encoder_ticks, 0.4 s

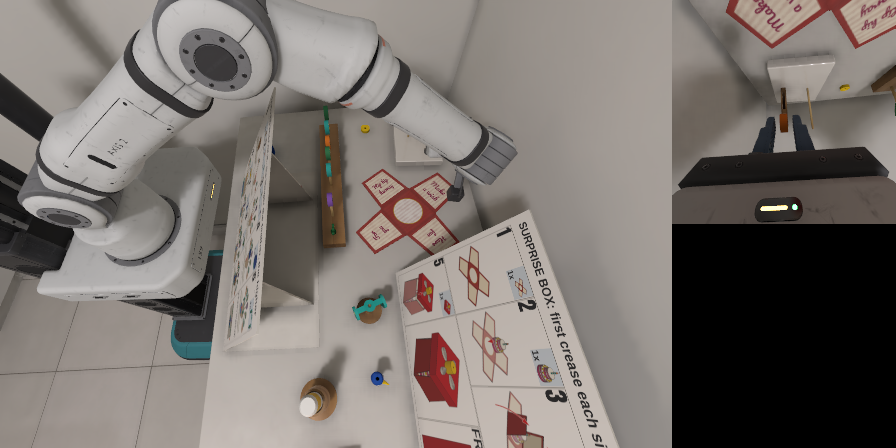R joints -1 51 80 59 63 57, 706 182 119, 3 77 -64, -100 4 -1, 24. Torso joints 485. Camera 504 -273 636, -6 44 -90, 100 -1 -7
2037,2629,2959,2724,2764,2698,24,485

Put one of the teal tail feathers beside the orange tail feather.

2055,2611,2965,2705,2779,2705,24,485
